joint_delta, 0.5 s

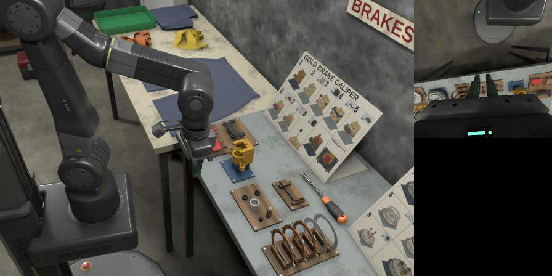R joints 15 4 103 0 73 -21, 339 -142 276, -1 0 -100, -10 99 0, 13. Torso joints 490. Base. Camera 196 -799 970, 19 73 -66, 97 -23 2

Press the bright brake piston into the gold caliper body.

R355614442502442624500 B500500500
